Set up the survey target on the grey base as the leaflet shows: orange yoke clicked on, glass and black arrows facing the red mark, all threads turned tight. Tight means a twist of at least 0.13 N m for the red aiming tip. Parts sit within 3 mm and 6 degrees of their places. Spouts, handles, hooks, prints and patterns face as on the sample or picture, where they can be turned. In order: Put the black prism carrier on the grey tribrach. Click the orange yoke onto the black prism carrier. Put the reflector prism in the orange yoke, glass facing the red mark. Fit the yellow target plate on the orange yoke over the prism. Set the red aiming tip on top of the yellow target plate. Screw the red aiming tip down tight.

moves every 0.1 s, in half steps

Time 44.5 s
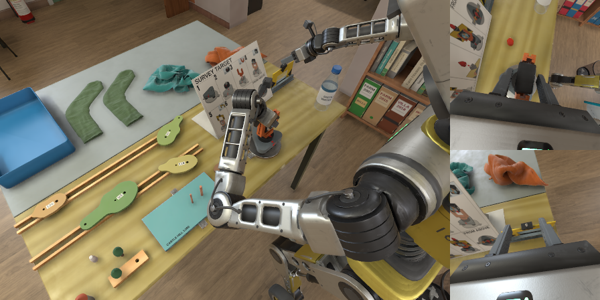C554 R564660484452571551573500568055e649593425 L536659396545579542568500427048e499645308

R481538518500502500493 L466450473
R487534513 L450458460
R493528509500500500494 L437474449e474488454
R496522504 L429488444e477492444
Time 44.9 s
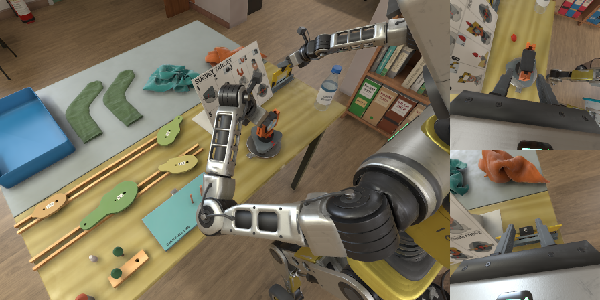C554 R561668487453571552574500567042e643597426 L525650387545579542568500427048e493641302

R498514502 L425500442e478492436
L423502440e478488436
R500502500 L427500444e483486441
L436500451
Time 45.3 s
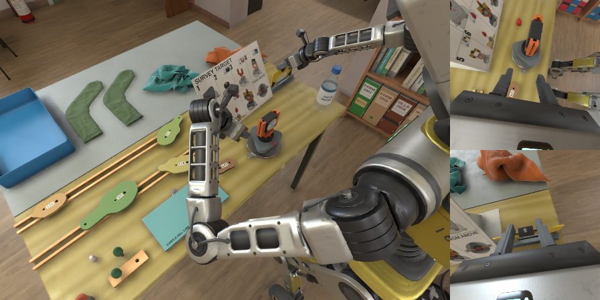C554 R560670487453571552574500567042e642598426 L509649374545579542568500427048e489639287

L451500462
L468502475
L483500487
hold
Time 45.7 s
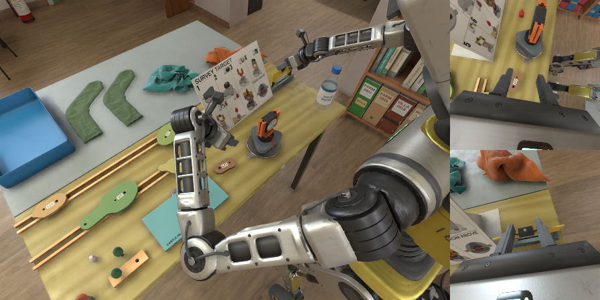C554 R560670487453571552574500567042e642598426 L501649368545579542568500427048e488637281

hold
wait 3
L500502500
hold
hold
